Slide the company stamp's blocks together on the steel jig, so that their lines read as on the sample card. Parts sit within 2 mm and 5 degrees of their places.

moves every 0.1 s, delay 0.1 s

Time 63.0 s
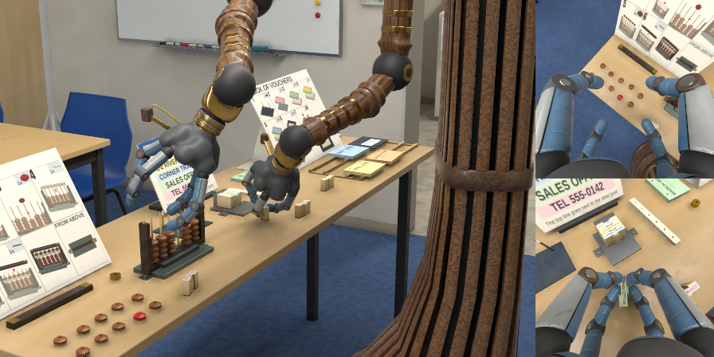C516 R493673787470574560586549483021t500481677i517500677m501522678r478499678e583589818 L442625649443582494434459563106t500563679i563500679m500437679r437500679e489532751

R501502502t500496501i505500501m499501500r499501500
Rt500493502i508500502m499504501r496501501
R500498502m498504501
R500498502t500494501i507500502m498506501r493501501
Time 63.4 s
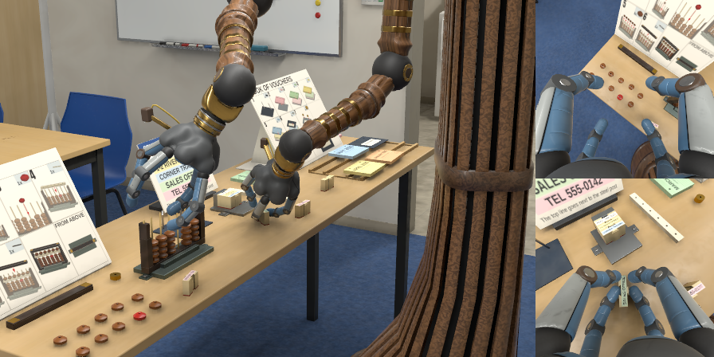C516 R493674788470575559586548483028t500476679i523500678m501524679r476499679e583589818 L442625649443582494434459563106t500563679i563500679m500437679r437500679e489532751

R500498502t500498500i503500501m499503500r497501500
R501498501t500496500i505500500m500505500r495500500
R501497501t500498500i502500500m500502500r499500500
R501497501t500495500i506500500m500505500r495500500
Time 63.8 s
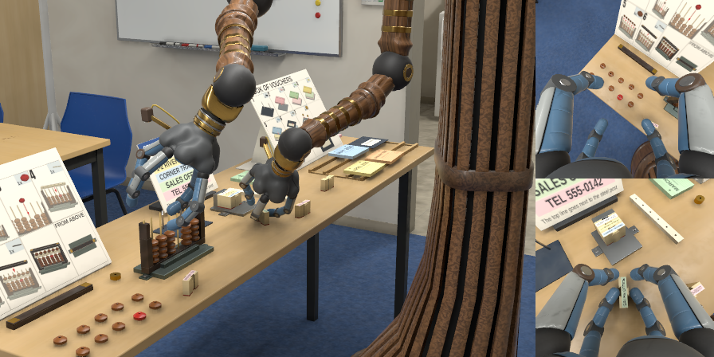C516 R493674788470575559586548483037t500472679i528500679m500529679r471500679e583589818 L442625649443582494434459563106t500563679i563500679m500437679r437500679e489532751

hold
R501498500
hold
hold
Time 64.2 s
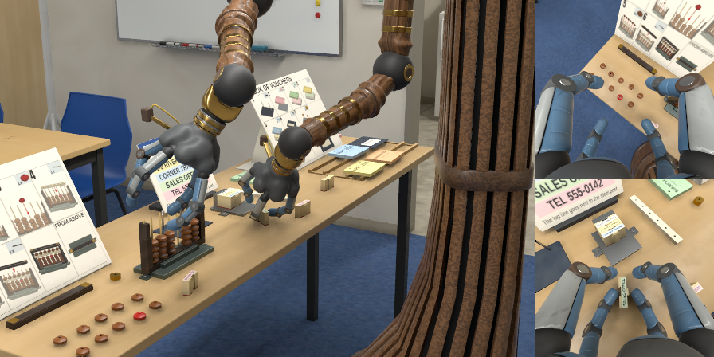C516 R493673788470575559586548483045t500468679i533500679m500532679r467500679e583589818 L442625649443582494434459563106t500563679i563500679m500437679r437500679e489532751

hold
hold
R501500501
R501500502
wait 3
R501487500500499500500t500495500i505500500m500505500r495500500
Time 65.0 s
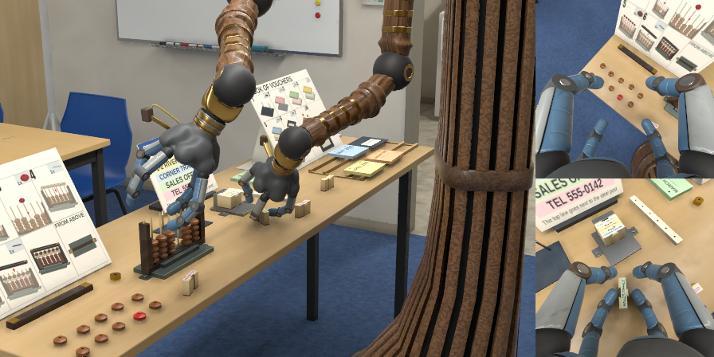C516 R493673788470575559586548483045t500468679i533500679m500533679r467500679e583589818 L442625649443582494434459563106t500563679i563500679m500437679r437500679e489532751

R501474500499497500500t500489500i510500500m500511500r489500500
R501471499497487498500t500484500i515500500m500516500r485500500
R501475499495475496500t500483500i518500500m500518500r482500500
R502479499495470497500t500482500i519500500m500519500r481500500e529498539
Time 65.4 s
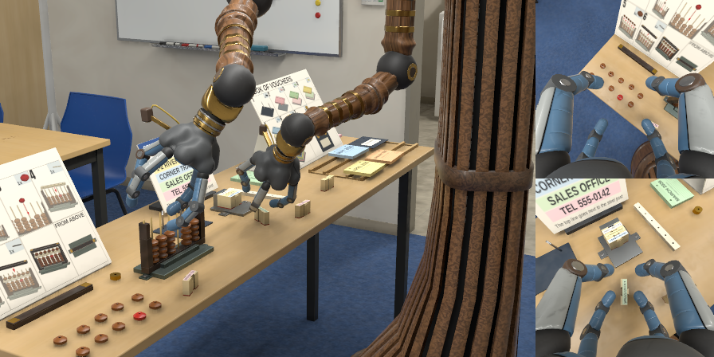C516 R493663787464578552589545494070t500455679i544500679m500544679r456500679e591589827 L442625649443582494434459563106t500563679i563500679m500437679r437500679e489533751

R504483497495469499500t500485500i516500500m500516500r484500500
R507487494496468500500t500491500
R510490492497468502500
R512494490498468504500
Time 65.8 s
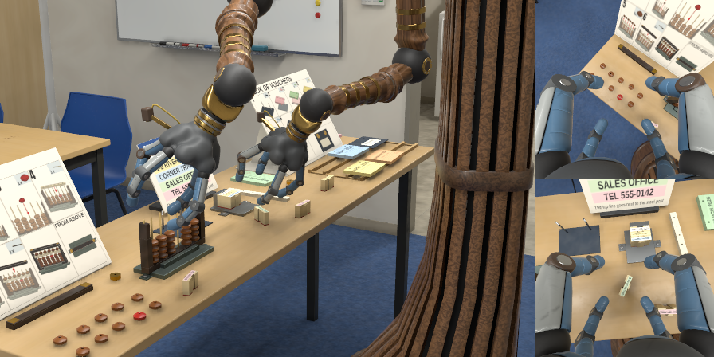C516 R494657785450581529586543527103t500438679i561500679m500561679r439500679e600588840 L442624649442582494434459563106t500563679i563500679m500437679r437500679e489533751

R512497490498468505500
R505499496498468507500
R496499503499469509500
R492499506500472510500
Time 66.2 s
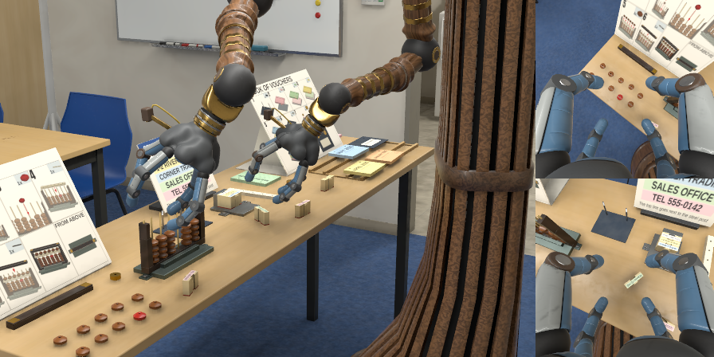C516 R497655780437578500561549562106t500437679i562500679m500563679r437500679e609582857 L442625649442582494434459563106t500563679i563500679m500437679r437500679e489533751

R491499506499474510500e492484541
R491501506499476511500e482482544
R491503507500477512500e472480544
R492506507500481510500e472484535
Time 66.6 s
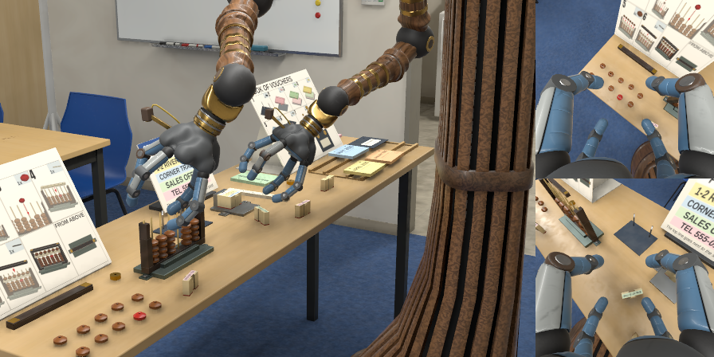C516 R492655782431567472521555581106t500437679i562500679m500563679r437500679e602573879 L442624649443582493434459563106t500563679i563500679m500437679r437500679e489532751

R494510505500488507500e480491519
R497509503500494504500e489497507
Re496499502
hold
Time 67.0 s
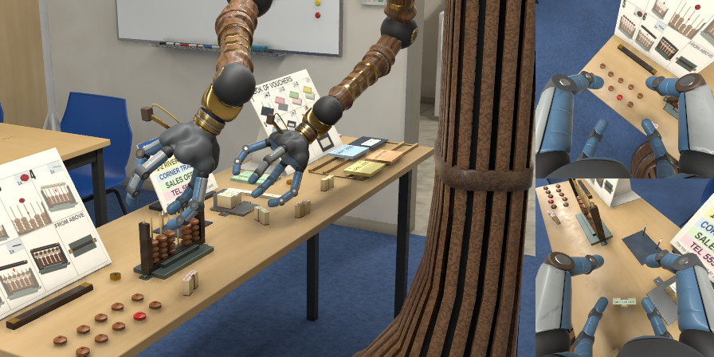C516 R489658784431561461503556583106t500437679i562500679m500563679r437500679e597571884 L442624649443582493434459563106t500563679i563500679m500437679r437500679e489533751

hold
hold
hold
hold
R501500499
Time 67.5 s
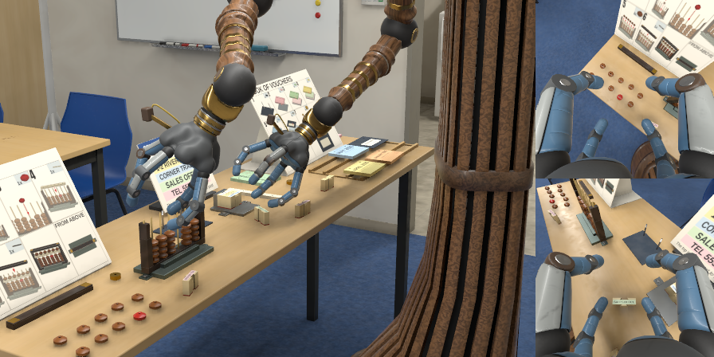C516 R489659784431561461503556583106t500437679i562500679m500563679r437500679e597571884 L442625649443582493434459563106t500563679i563500679m500437679r437500679e489533751

hold
hold
hold
R501506499e494501499
R500514499500501500500t500503500i497500500m500497500r503500500e489502498
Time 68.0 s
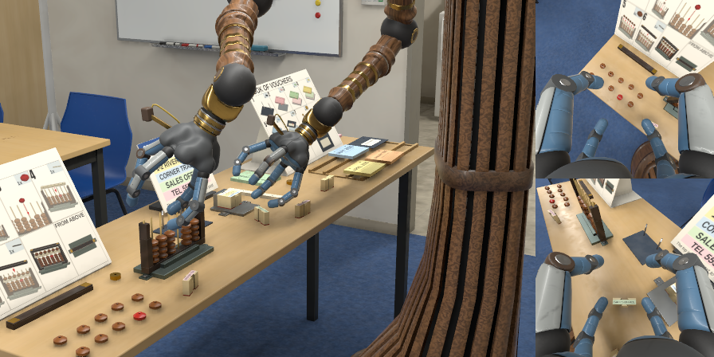C516 R489659784431561461503556583106t500437679i562500679m500563679r437500679e597571884 L442624649442582493434459563106t500563679i563500679m500437679r437500679e489533751

R500517499t500503499i496500499m500496499r504500499e488503497
R501518500t500504499i494500499m500495499r505500499e490503496
R502515500t500504500i496500500m500496500r504500500e494503495
R502511499t500509501i492500501m500492501r508500501
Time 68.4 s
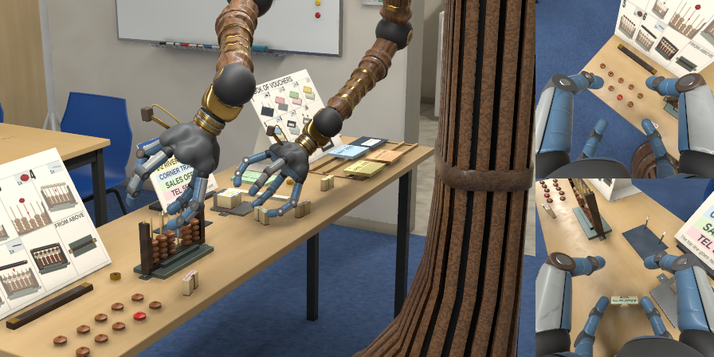C516 R489667784431561462503556583097t500442678i557500678m500558678r442500678e593572882 L442624649443582493434459563106t500563679i563500679m500437679r437500679e489532751

R501506499t500511501i489500501m500489501r511500501
Rt500510500i490500500m500489500r511500500
Rt500504499i494500499m500495499r505500499
R501499500r503501498
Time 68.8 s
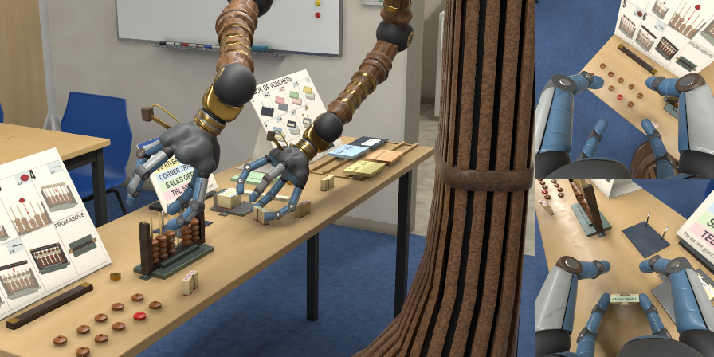C516 R489669783431561462503556583078t500453679i548500679m501550679r450499679e593573881 L442624649442582493434459563106t500563679i563500679m500437679r437500679e489533751

hold
Ri500500499
R501497500
R501494500m499497499
